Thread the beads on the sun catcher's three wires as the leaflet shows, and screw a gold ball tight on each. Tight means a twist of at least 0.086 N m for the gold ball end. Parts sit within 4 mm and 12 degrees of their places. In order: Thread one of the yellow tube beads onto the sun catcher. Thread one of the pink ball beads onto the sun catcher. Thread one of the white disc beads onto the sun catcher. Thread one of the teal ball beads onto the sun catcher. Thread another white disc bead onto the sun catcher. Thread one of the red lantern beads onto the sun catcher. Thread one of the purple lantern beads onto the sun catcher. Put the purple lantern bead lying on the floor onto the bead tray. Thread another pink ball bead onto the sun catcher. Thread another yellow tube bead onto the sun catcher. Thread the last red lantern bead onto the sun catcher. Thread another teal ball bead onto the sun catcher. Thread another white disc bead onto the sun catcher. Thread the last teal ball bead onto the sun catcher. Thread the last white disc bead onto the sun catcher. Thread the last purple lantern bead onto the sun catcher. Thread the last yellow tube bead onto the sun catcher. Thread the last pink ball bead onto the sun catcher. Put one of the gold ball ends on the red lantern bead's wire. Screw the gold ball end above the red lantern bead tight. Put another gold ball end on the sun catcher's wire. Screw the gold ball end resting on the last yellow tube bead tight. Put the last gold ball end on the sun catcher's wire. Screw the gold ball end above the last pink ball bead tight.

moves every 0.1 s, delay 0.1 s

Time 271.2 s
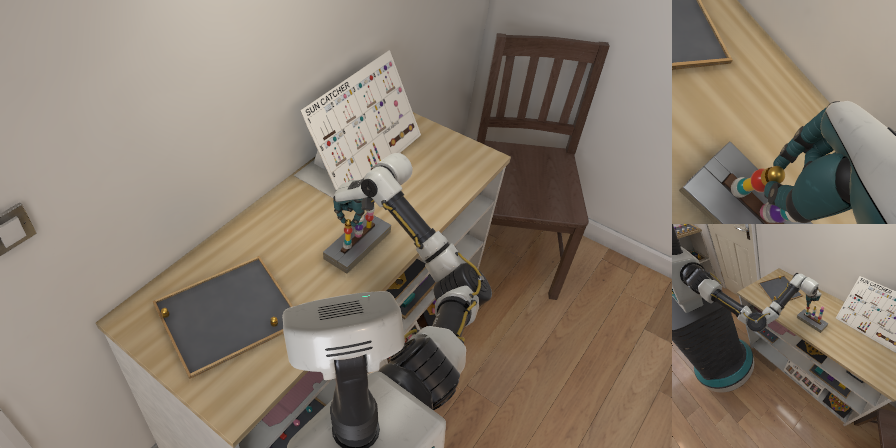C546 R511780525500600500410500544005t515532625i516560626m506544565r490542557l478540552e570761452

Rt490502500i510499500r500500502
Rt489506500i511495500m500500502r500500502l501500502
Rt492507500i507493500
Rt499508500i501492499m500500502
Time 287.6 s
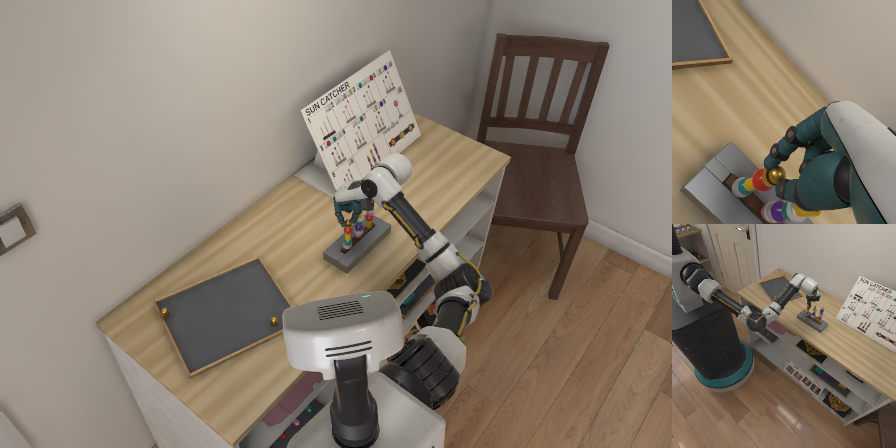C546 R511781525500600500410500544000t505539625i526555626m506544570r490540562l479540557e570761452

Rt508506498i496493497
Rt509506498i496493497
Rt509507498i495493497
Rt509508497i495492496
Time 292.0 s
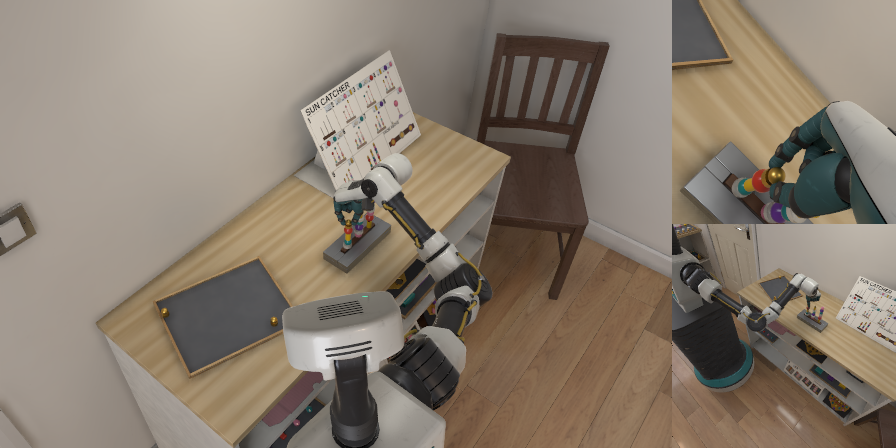C546 R511781525500600500410500544002t510534625i520558627m506544570r490540562l479540557e570761452

Rt507510497
R500498498t503499500i498501500
Rt502496500i499504500
Rt500496500i499505500
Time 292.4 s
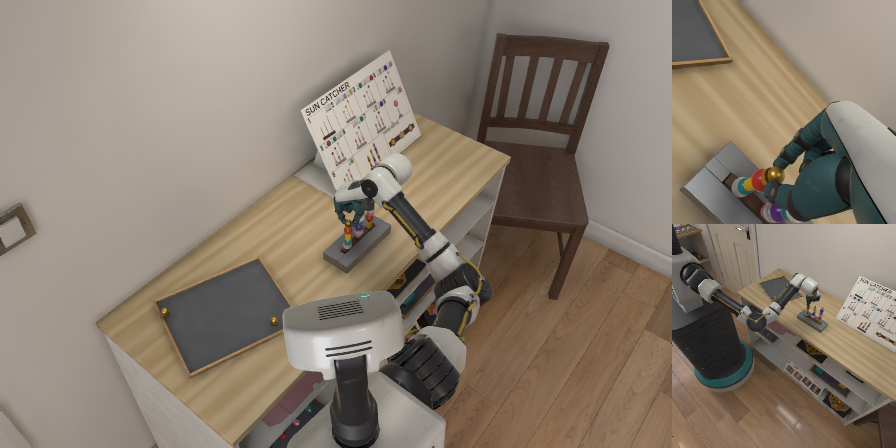C546 R511781525500600500410500544005t515532625i516559626m506544570r490540562l479540557e571761452

Rt497498500i503503500
Rt491501500i508500500
Rt488505500i512496500
Rt489506499i511494499
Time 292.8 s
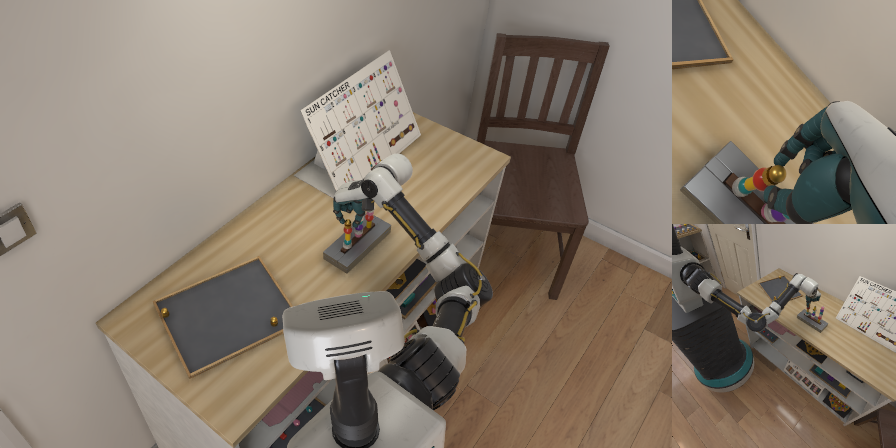C546 R511781525500600500410500544010t512529625i519563626m506544570r490540562l479540557e571761452

Rt495507499i504493499
Rt503509499i498491498
Rt508510499i494490497
Rt509506500i495492498
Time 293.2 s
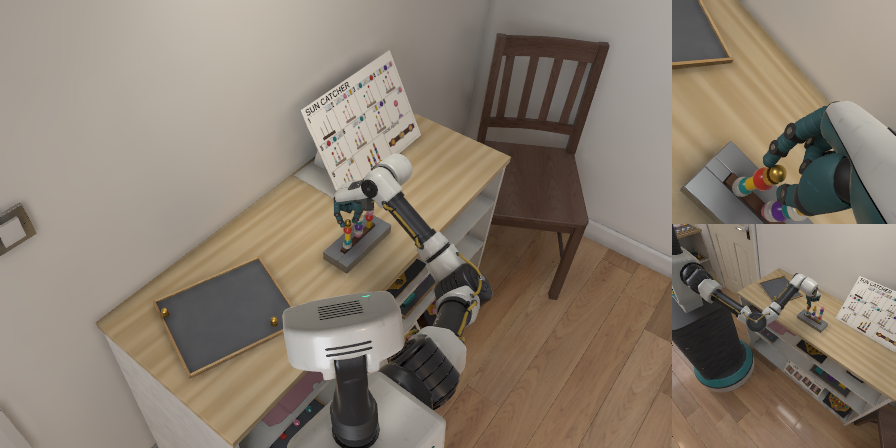C546 R511781525500600500410500544000t503537624i528555626m506544570r490540562l479540557e571761452

hold
Rt508504499i496494498
Rt509505498
Rt509506498i495493497
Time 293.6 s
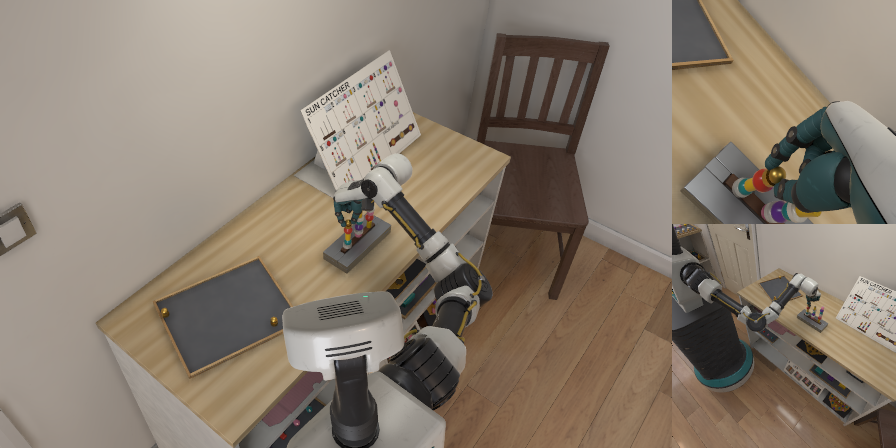C546 R511781525500600500410500544000t506537625i525555626m506544570r490540562l479540557e571761452

Rt509507498
Rt509508498i495492497
Rt509509497
Rt508510497i497491497
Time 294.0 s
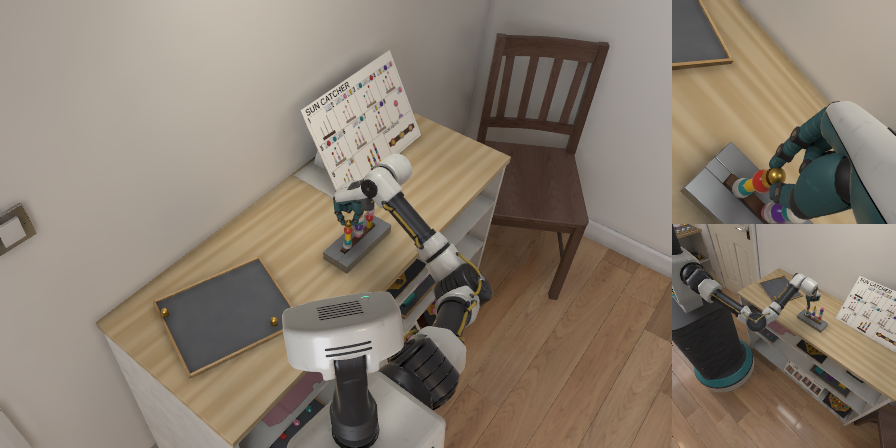C546 R511781525500600500410500544003t510533625i520558626m506544570r490540562l479540557e571761452

Rt504500500i498501500
Rt502498500i499503500
Rt501496499i500505499
Rt498497499i501504499
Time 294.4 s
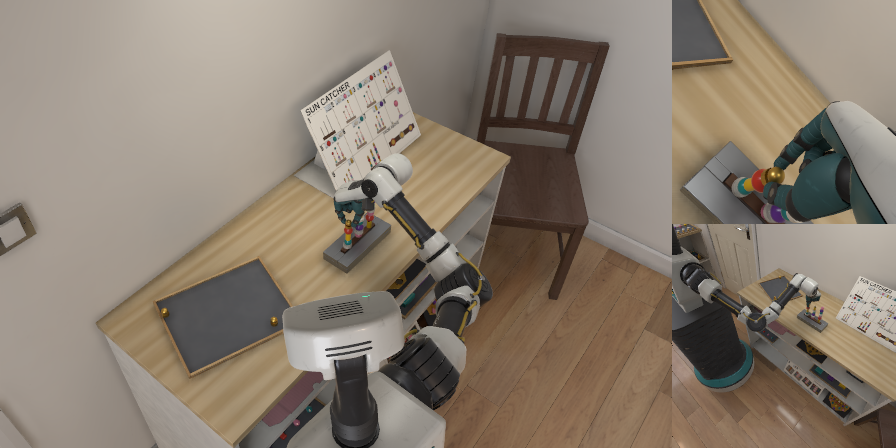C546 R511781525500600500410500544006t515531625i516560627m506544570r490540562l479540557e571761452

Rt493499500i506502500
Rt488503500i510498500
Rt488506500i512494500
Rt493508500i507493500
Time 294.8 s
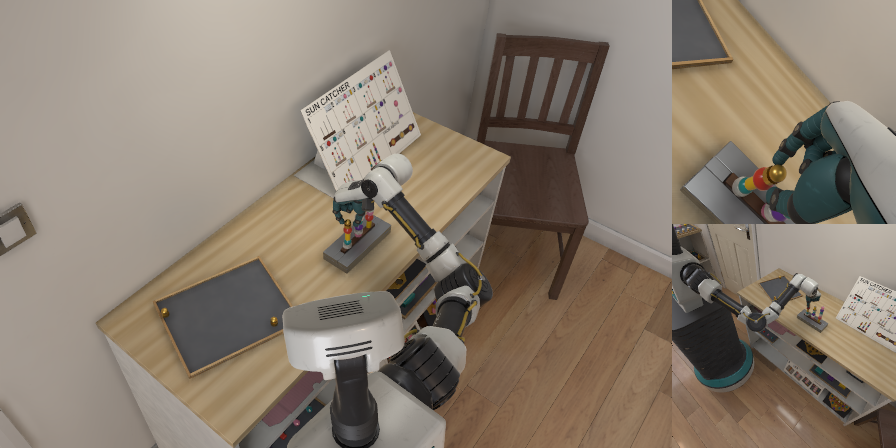C546 R511781525500600500410500544010t509529625i521563626m506544570r490540562l479540557e571761452

Rt500508500i500492499
Rt506510499i495490498
Rt509510498i494490497
Rt509505499i496493498
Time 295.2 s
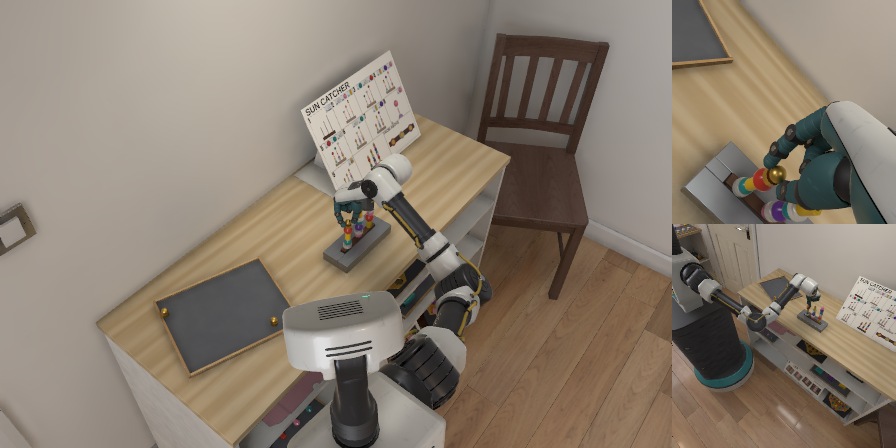C546 R511781525500600500410500544000t503537625i527555626m506544570r490540562l479540557e571761452

hold
Rt509505499i497494497
Rt509506498i496493497
Rt509506498i495493497
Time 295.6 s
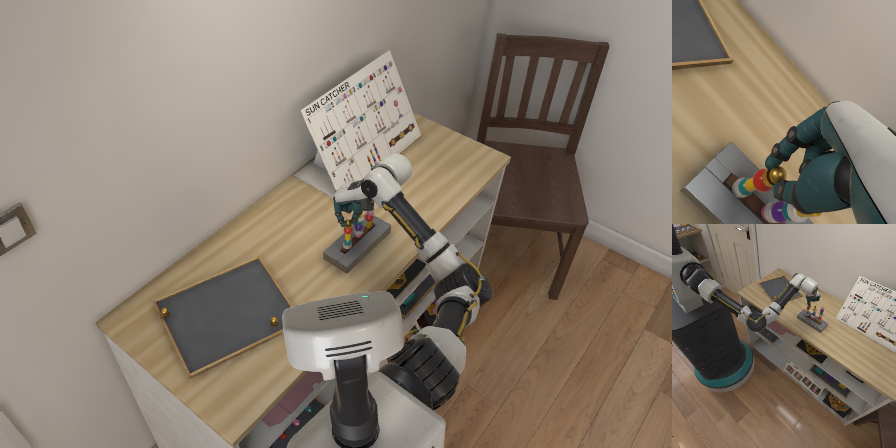C546 R511781525500600500410500544000t507537625i525556626m506544570r490540562l479540557e571761452

Rt509507498i494492497
Rt509509497
Ri497491497
Rt506511497i499491497
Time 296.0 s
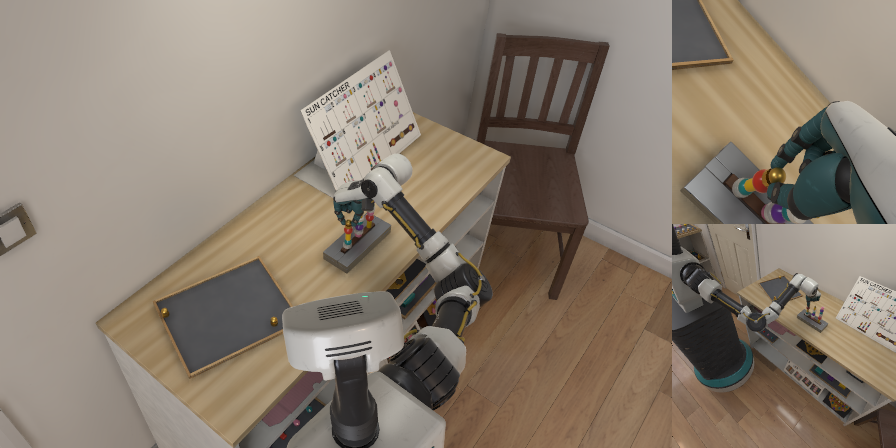C546 R511781525500600500410500544003t513533625i518558626m506544570r490540562l479540557e571761452

Rt502499500i499502500
Rt501496500i499505500
Rt499496500i500505500
Rt495498500i504503500
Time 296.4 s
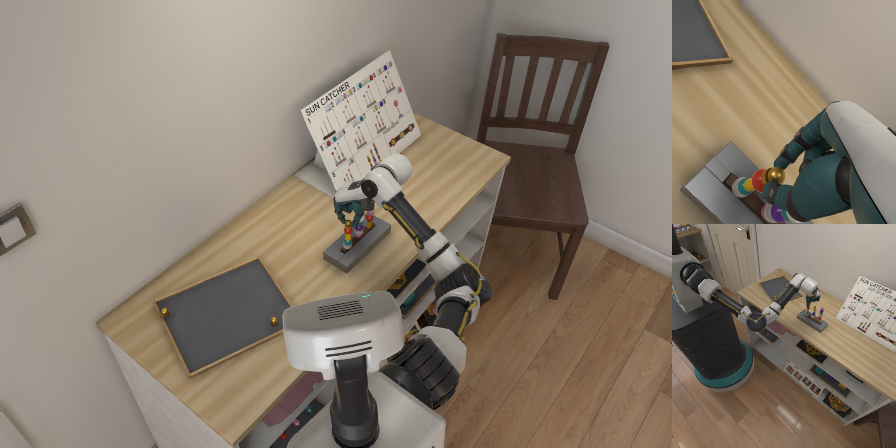C546 R511781525500600500410500544005t516532625i516560626m506544570r490540562l479540557e571761452

Rt490501500i509499500
Rt488505500i512495500
Rt490507499i509493499
Rt497508499i503493499
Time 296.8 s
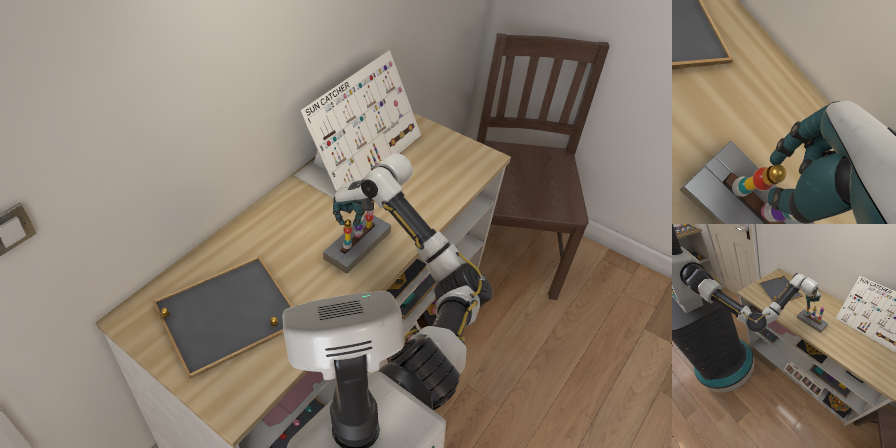C546 R511781525500600500410500544008t507530625i524561626m506544570r490540562l479540557e571761452

Rt504509499i497491498
Rt508510499i494490498
Rt509506500i495493498
hold
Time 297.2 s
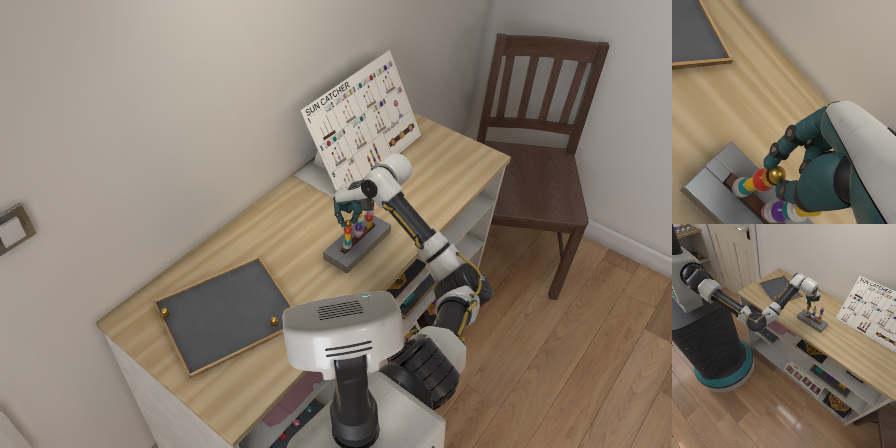C546 R511781525500600500410500544000t505538625i526554626m506544570r490540562l479540557e571761452

Rt509505499
Ri496494497
R500499499t509506498i495493497
Rt509507498i495493497
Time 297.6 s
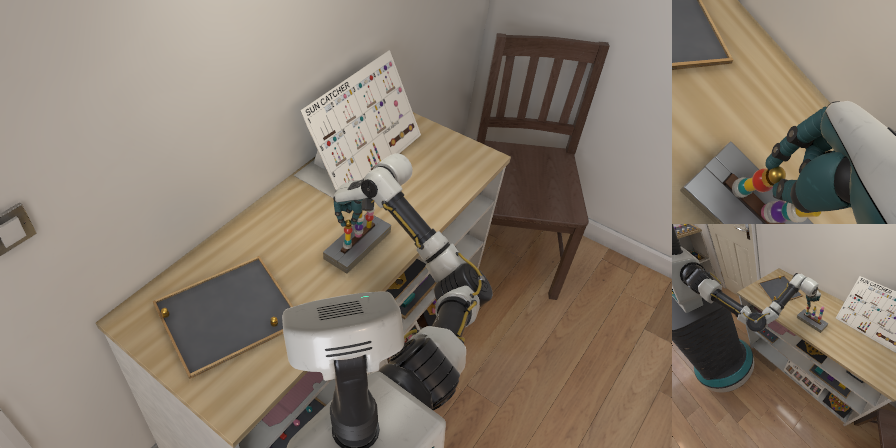C546 R511781525500600500410500544000t507537625i524556626m506544570r490540562l479540557e571761452

Rt509508497i496492497
Rt509509497i497491497
hold
Rt503499500i497501500
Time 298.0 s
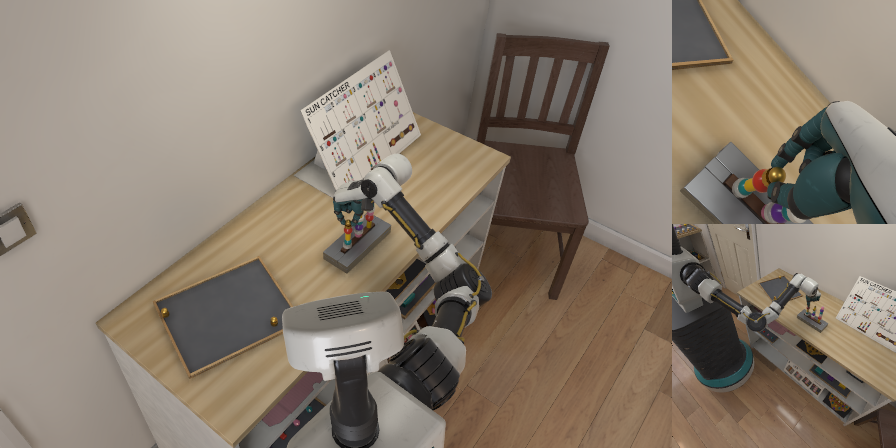C546 R511781525500600500410500544003t513533625i518559626m506544570r490540562l479540557e570761452

Rt502497500i498503500
Rt501496499i499505499
Rt498497499i503503499
Rt492499500i507501500
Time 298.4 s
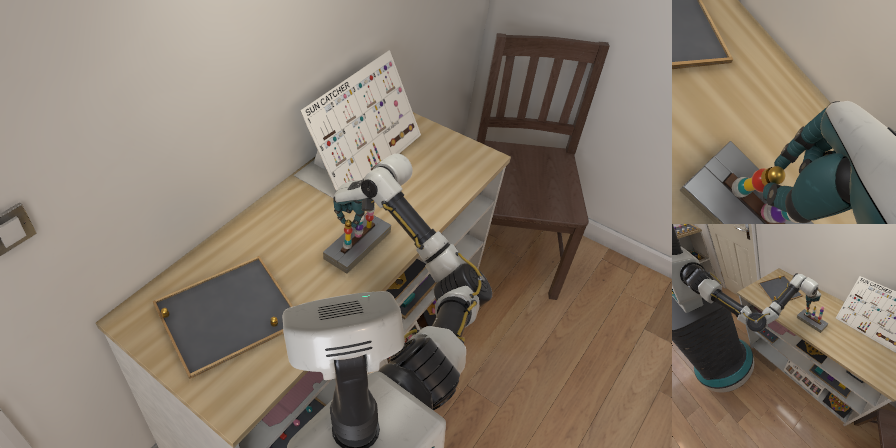C546 R511781525500600500410500544008t516530625i515561626m506544570r490540562l479540557e570761452

Rt488503500i511497500
Rt488507500i511494500
Rt494508500i506493500
Rt502509500i500492499
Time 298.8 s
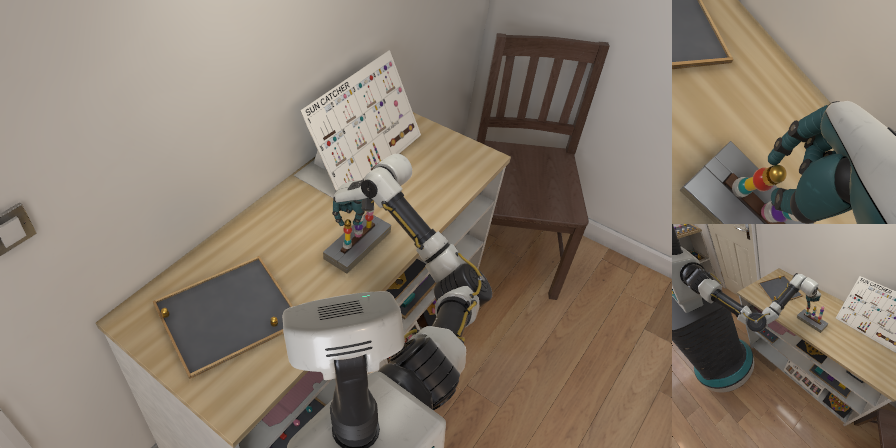C546 R511781525500600500410500544006t504531625i526560626m506544570r490540562l479540557e570761452

Rt508510499i495490498
Rt508509498i494490497
Rt508504499i495493498
hold
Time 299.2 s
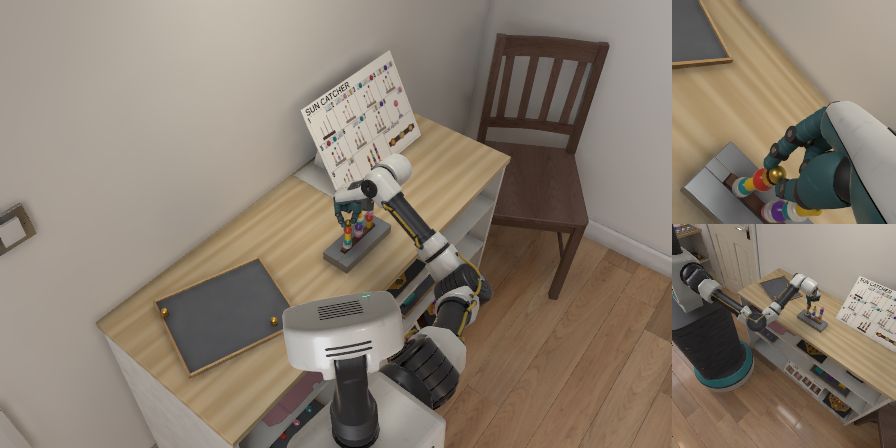C546 R511781525500600500410500544000t505539625i526554626m506544570r490540562l479540557e570761452

Rt509505499i496494497
Rt509506498i496494497
Rt509507498i495493497
Rt510508498
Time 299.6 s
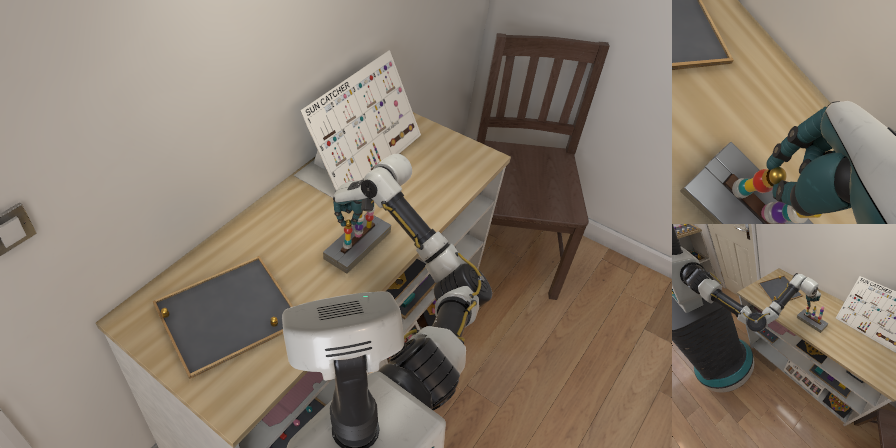C546 R511781525500600500410500544000t507536625i523556626m506544570r490540562l479540557e570761452

Rt509509497i496492497
Rt508510497
Rt507511497
Rt502498500i498502500
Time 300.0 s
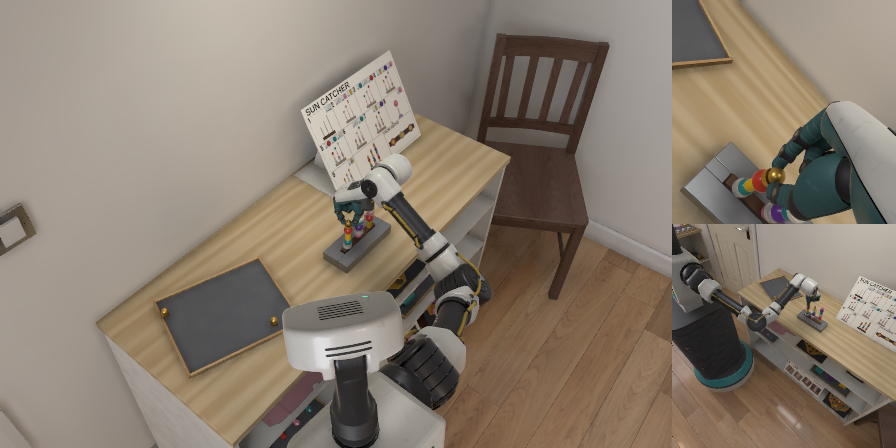C546 R511781525500600500410500544004t514533625i517559626m506544570r490540562l479540557e570761452

Rt501496500i499505500
Rt499496500i501505500
Rt494498500i505502500
Rt489502500i510498500
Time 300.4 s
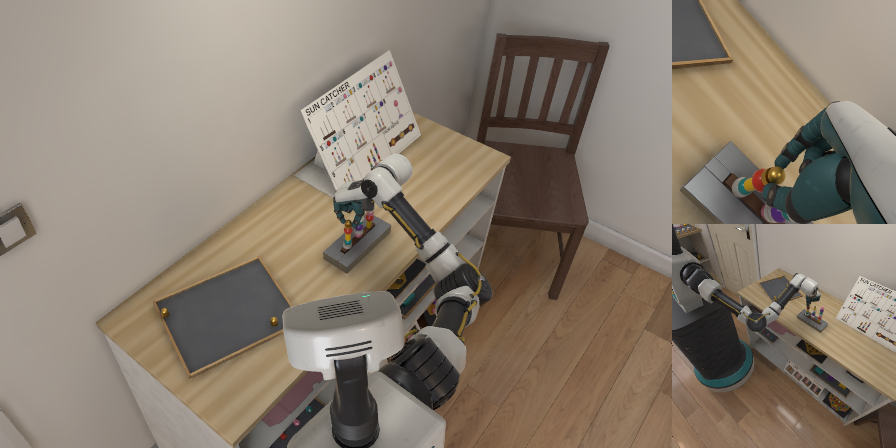C546 R511781525500600500410500544009t516530625i516562626m506544570r490540562l479540557e570761452

Rt487506500i511494500
Rt491507499i508493499
Rt499508499i502493499
Rt506509499i496491498
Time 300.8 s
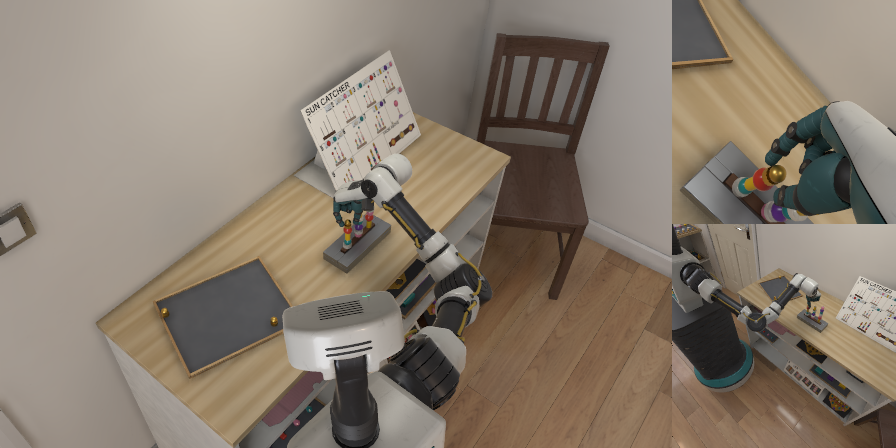C546 R511781525500600500410500544005t504532626i527560626m506544570r490540562l479540557e570761452

Rt509510499i494490498
Rt508505500i495493498
Rt508505499
Rt509505499
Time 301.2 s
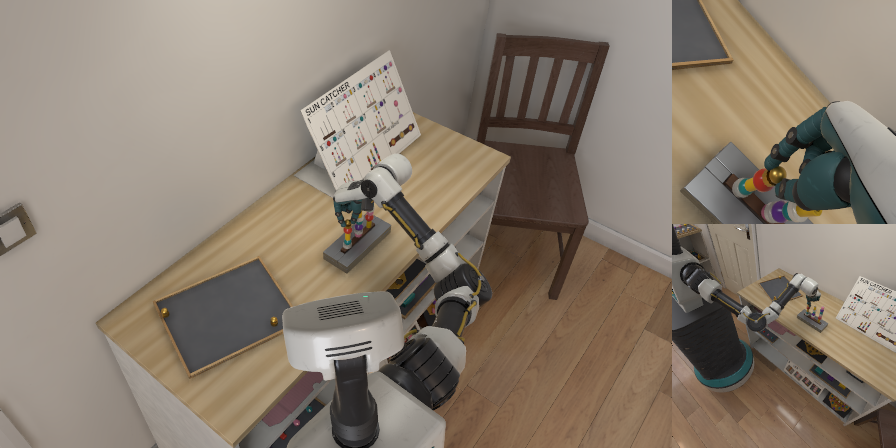C546 R511781525500600500410500544000t505538625i525555626m506544570r490540562l479540557e570761452

Rt509506498i496493497
Rt509506498i495493497
Rt509507497i495493496
Rt509508497i496492496
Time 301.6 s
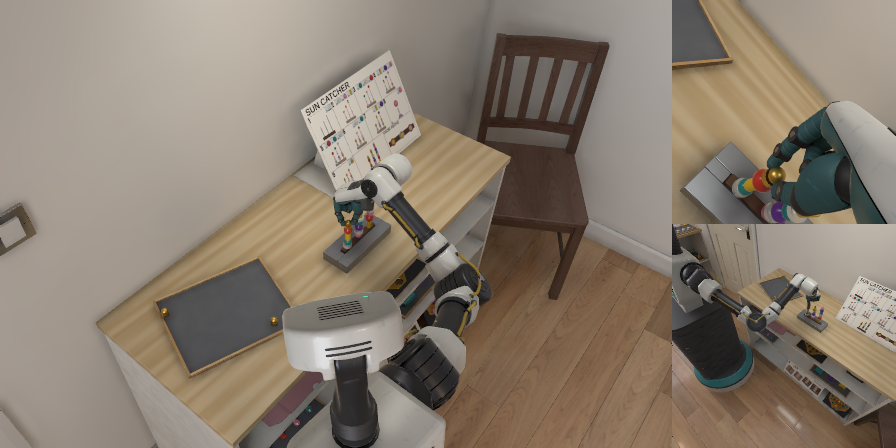C546 R511781525500600500410500544001t509535625i522557627m506544570r490540562l479540557e570761452

Rt508510497i497491497
hold
Rt502499500i498501500
Rt501496500i499504500
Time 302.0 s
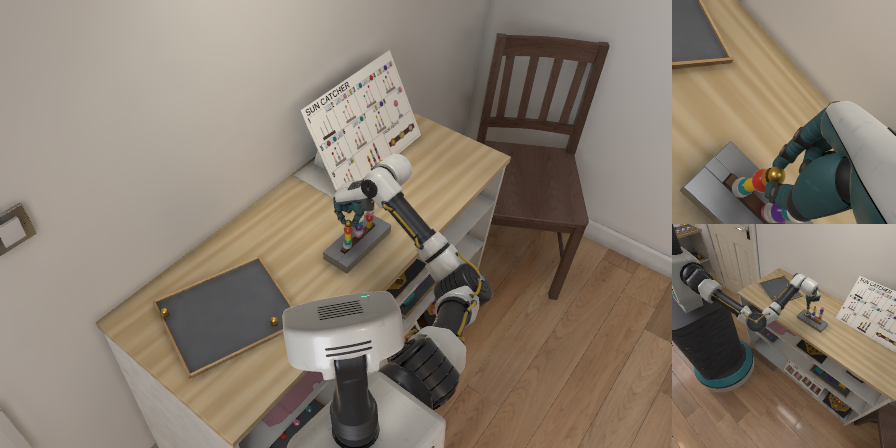C546 R511781525500600500410500544004t515533625i516559626m506544570r490540562l479540557e570761452

Rt500496500i499505500
Rt497497500i503503500
Rt491501500i508500500
Rt488505500i512496500
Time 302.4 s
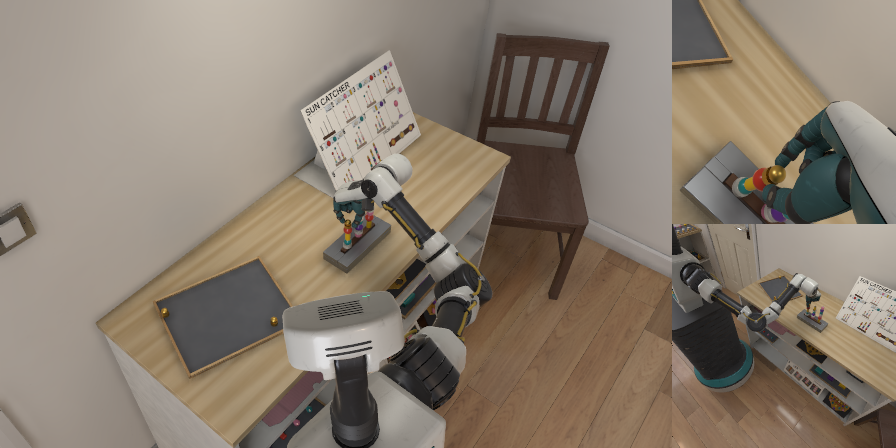C546 R511781525500600500410500544010t515529625i516563626m506544570r490540562l479540557e570761452

Rt488507500i510494500
Rt495508499i504493499
Rt503509499i498491498
Rt509510498i495489497
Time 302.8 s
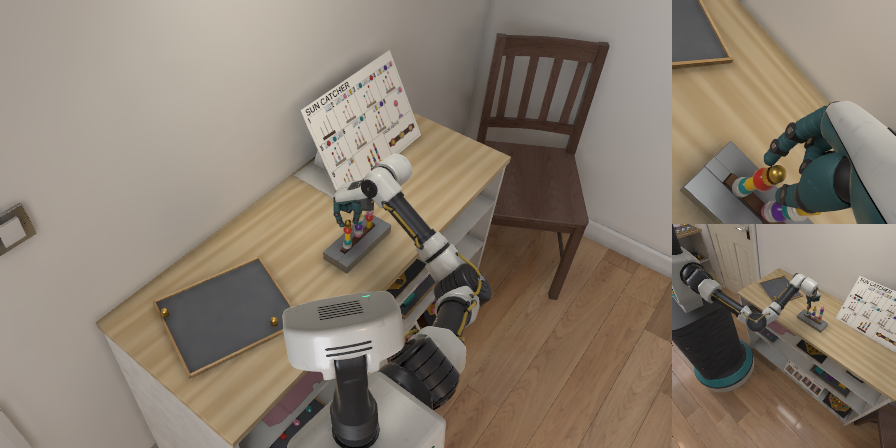C546 R511781525500600500410500544002t502535625i528558626m506544570r490540562l479540557e570761452

Rt509505500i495492498
Rt508504500
Rt508504500i496494498
Rt509505498i496494497
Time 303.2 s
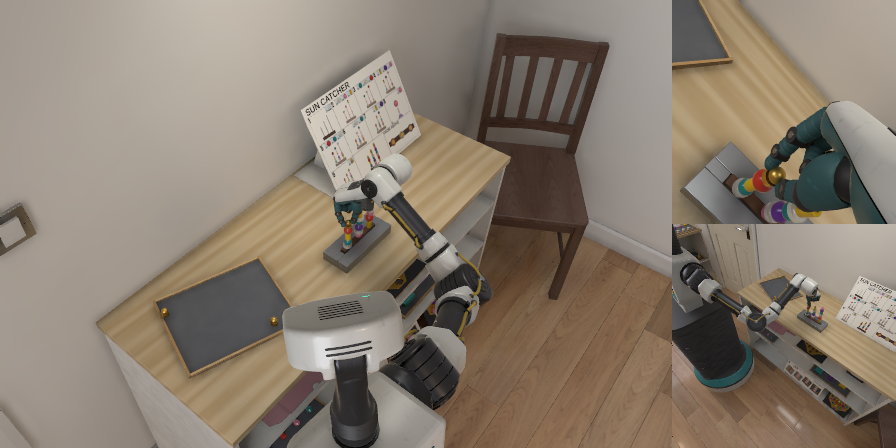C546 R511781525500600500410500544000t506537625i525555626m506544570r490540562l479540557e570761452

Rt509506498i495494497
Rt509507498
Rt509508498i496492497
Rt509509497i497491497
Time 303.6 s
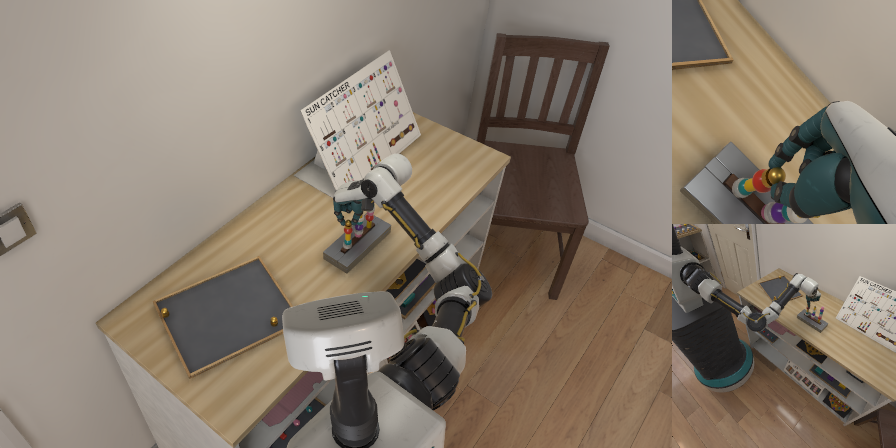C546 R511781525500600500410500544002t509534625i521558626m506544570r490540562l479540557e570761452

hold
Rt504500500i497501500
Rt502498500i498503500
Rt502496500i499505500
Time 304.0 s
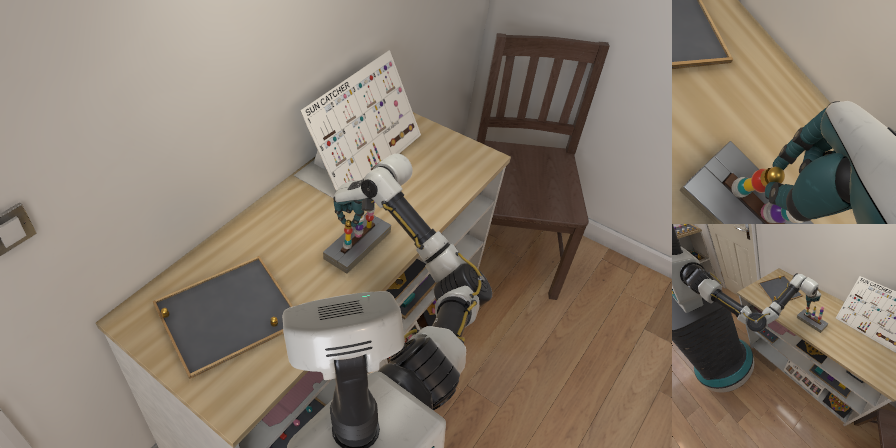C546 R511781525500600500410500544004t514532625i516559626m506544570r490540562l479540557e570761452

Rt500497499i502504499
Rt494499500i507502500
Rt489503500i511497500
Rt487506500i511494500
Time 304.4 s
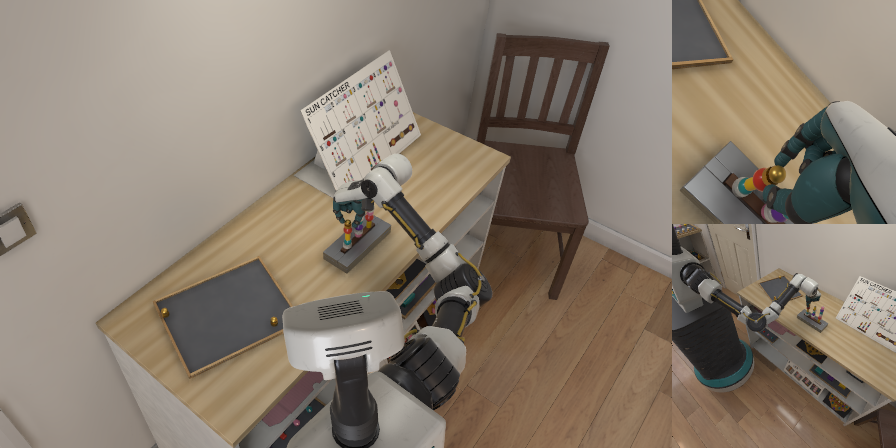C546 R511781525500600500410500544010t514529625i518563626m506544570r490540562l479540557e570761452

Rt492507499i506493499
Rt500508499i500492499
Rt507510499i496490498
Rt509510499i495490498
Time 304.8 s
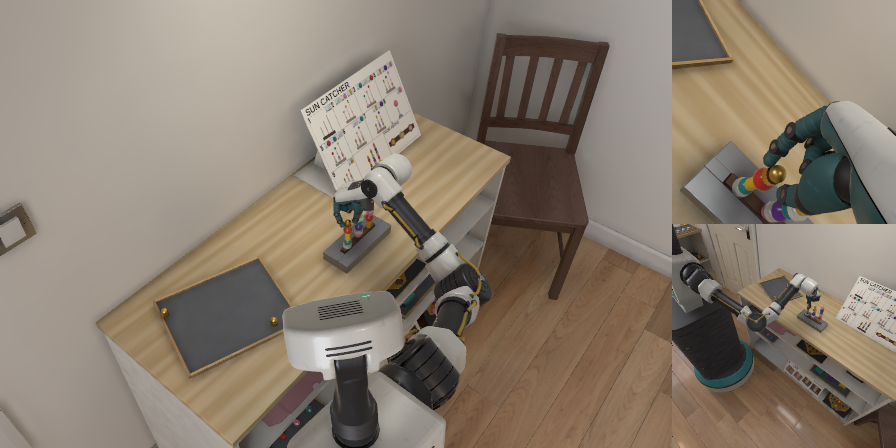C546 R511781525500600500410500544001t502535625i528557626m506544570r490540562l479540557e570761452

Rt508505500i495493498
Ri496494498
Rt509505499i496494497
Rt509505498i496494497
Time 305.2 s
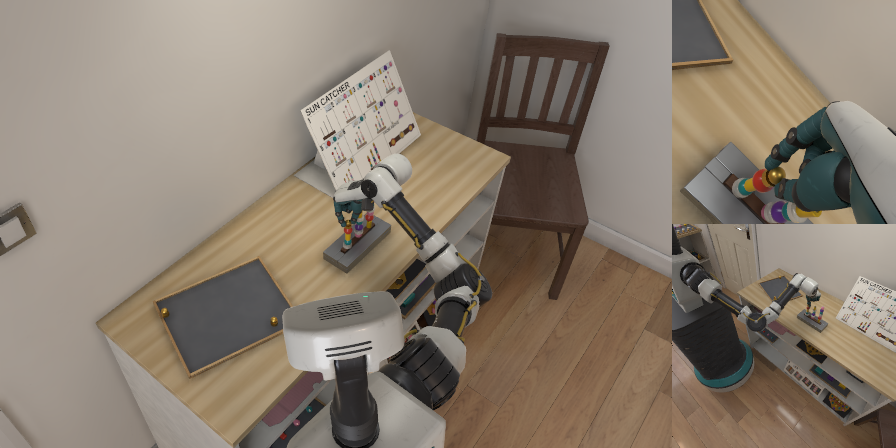C546 R511781525500600500410500544000t506538625i525555626m506544570r490540562l479540557e570761452

Rt510506498i495493497
Rt510507498i495492497
Rt510508497i496492496
Rt509510497i497491497
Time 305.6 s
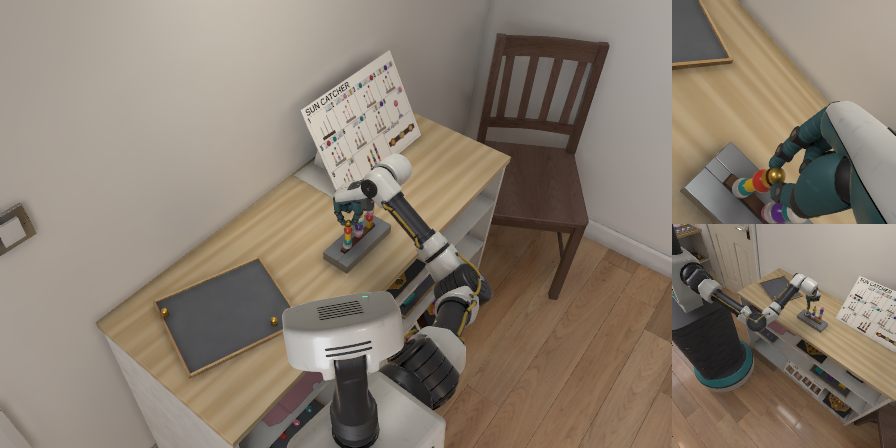C546 R511781525500600500410500544002t509534625i521557626m506544570r490540562l479540557e570761452

hold
R500498498t502499500i498502500
Rt501496500i499505500
Rt499496500i500505500
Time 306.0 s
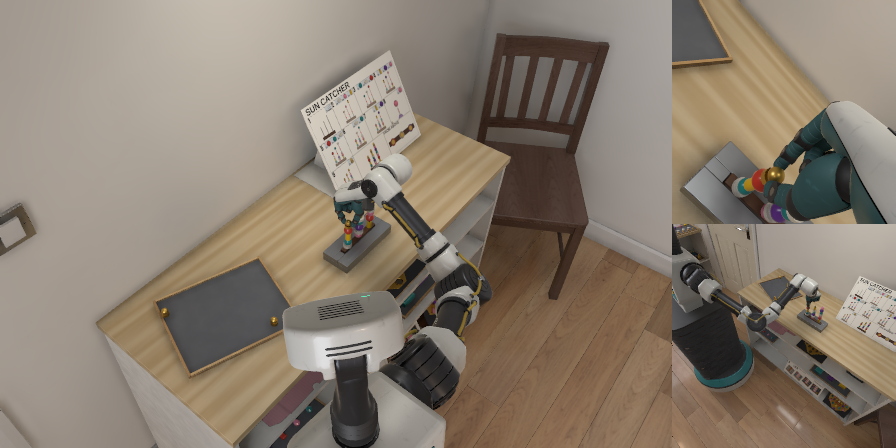C546 R511781525500600500410500544004t516533625i516559626m506544570r490540562l479540557e570761452

Rt495497500i504503500
Rt490501500i509499500
Rt487505500i512495500
Rt490507499i509493499
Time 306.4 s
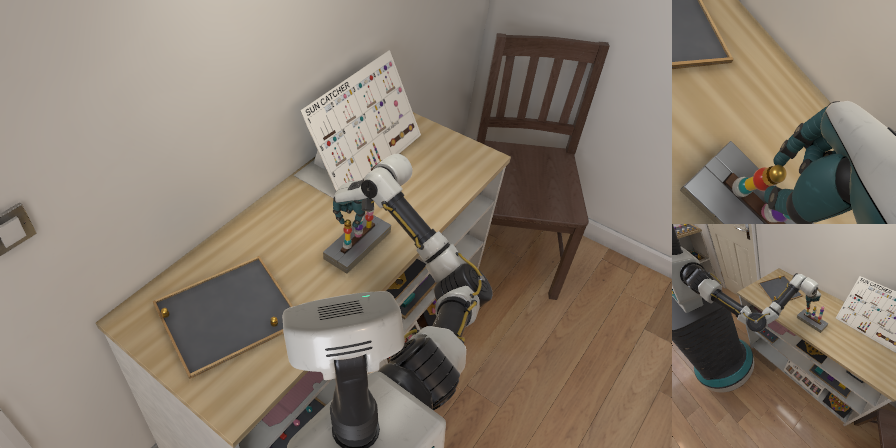C546 R511781525500600500410500544010t511529625i519563626m506544570r490540562l479540557e571761452

Rt497508499i503492499
Rt505509499i497491498
Rt509510499i495490498
Rt509506500i495493498
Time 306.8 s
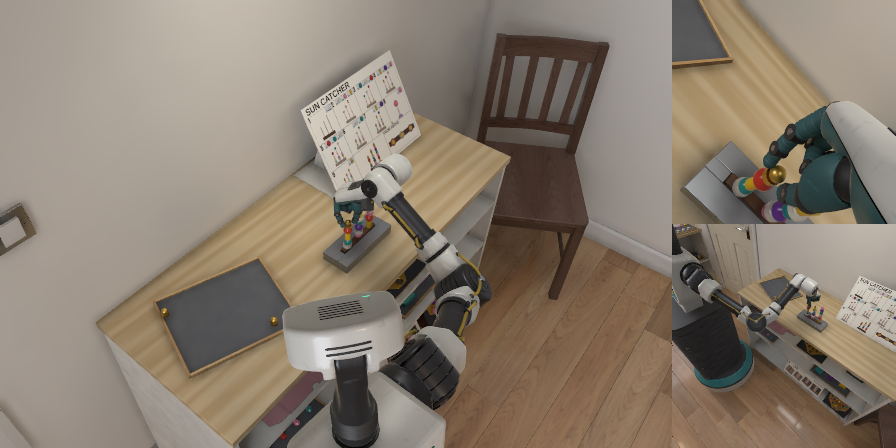C546 R511781525500600500410500544000t504537625i527555626m506544570r490540562l479540557e570761452

hold
Rt508505499
Rt509506498i496494497
Rt509506498i495493497
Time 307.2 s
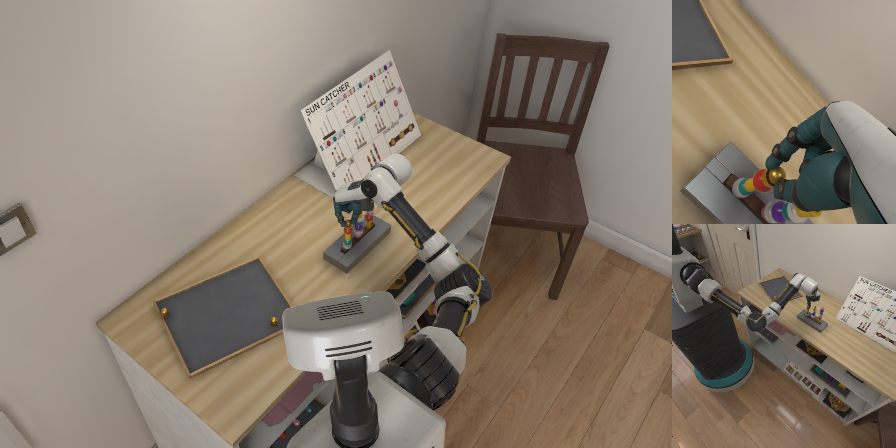C546 R511781525500600500410500544000t506537625i524556626m506544570r490540562l479540557e570761452

Rt509507498
Rt509508497i496492496
Ri497491497
Rt508510497
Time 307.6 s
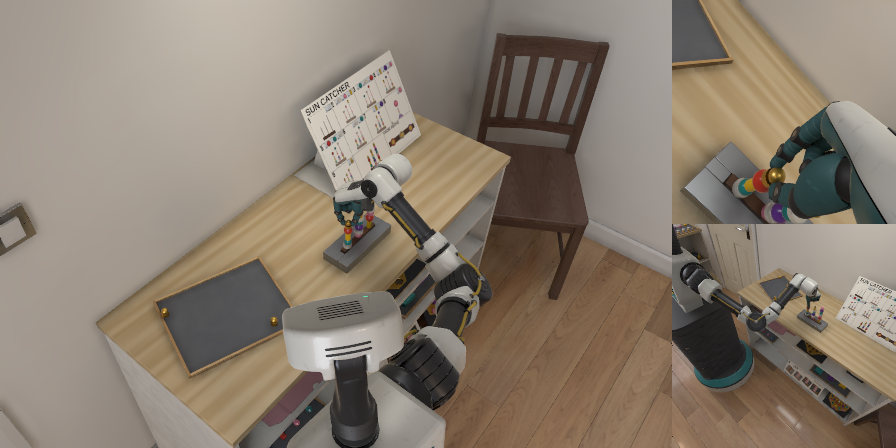C546 R511781525500600500410500544003t511534625i519558626m506544570r490540562l479540557e570761452

Rt503500500i498501500
Rt502497500i499504500
Rt501496500i499505500
Rt497497500i502503500
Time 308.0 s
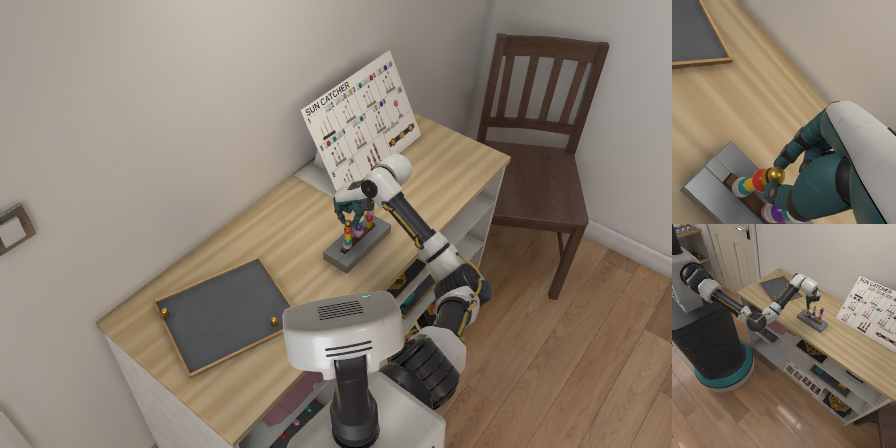C546 R511781525500600500410500544006t515532625i516560626m506544570r490540562l479540557e571761452

Rt492499500i507500500
Rt487504500i511496500
Rt488506500i511494500
Rt494508499i506493499
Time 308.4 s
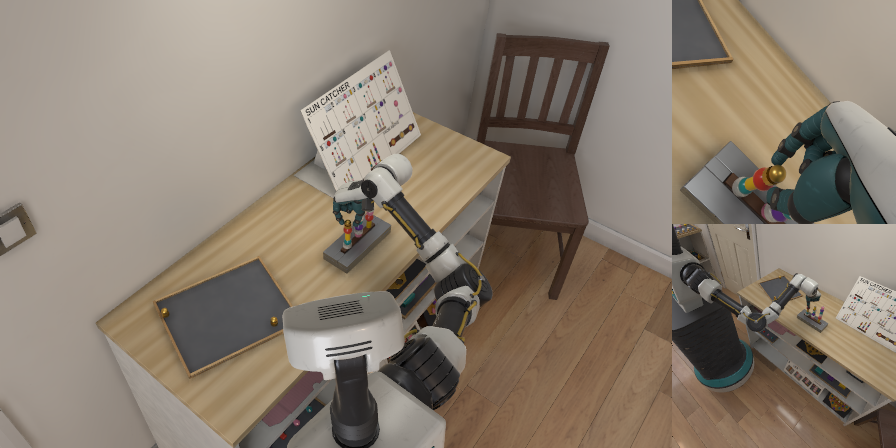C546 R511781525500600500410500544009t508530625i522562626m506544570r490540562l479540557e571761452

Rt502509499i499492498
Rt508510498i495490497
Rt509509499i495490498
Rt508504500i496493499
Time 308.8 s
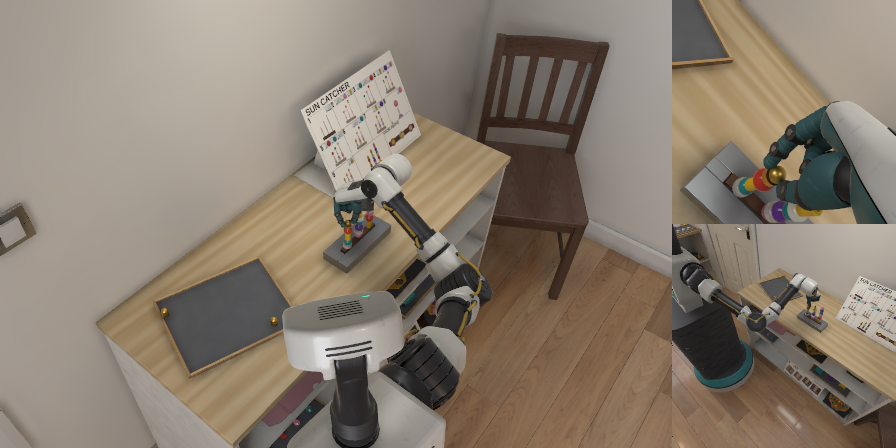C546 R511781525500600500410500544000t504539625i527554625m506544570r490540562l479540557e570761452

Rt508504500i496494498
Rt509505499i495494497
Rt509505498
Rt510506497i496493496
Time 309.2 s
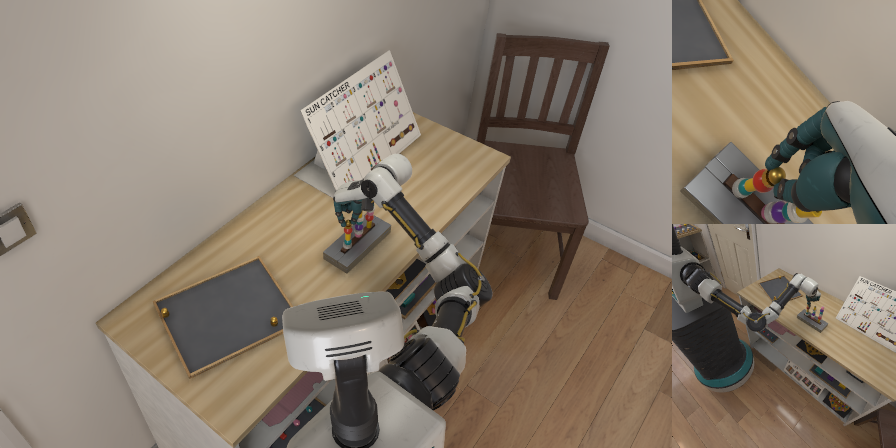C546 R511781525500600500410500544000t507537625i524556627m506544570r490540562l479540557e570761452

Ri496492496
Rt509509497i495492497
hold
Rt507511497
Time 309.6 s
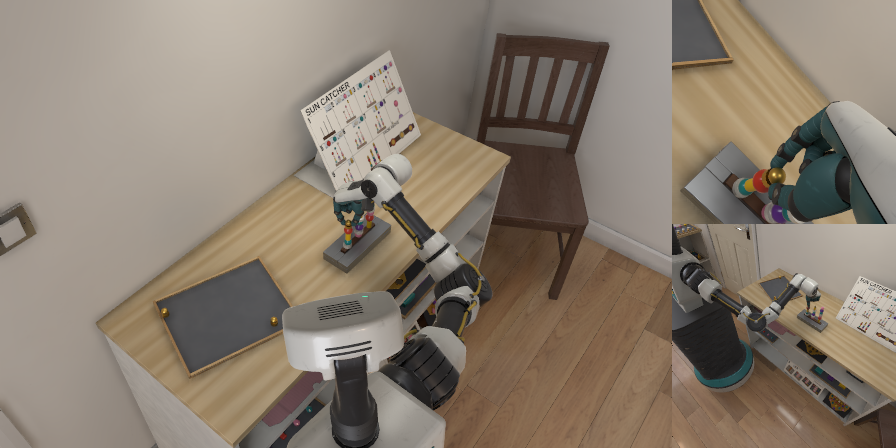C546 R511781525500600500410500544003t511533625i520558626m506544570r490540562l479540557e570761452

Rt503498500i499502500
Rt502495500i500505500
R500498498t500496500i501505500
Rt495498500i506503500
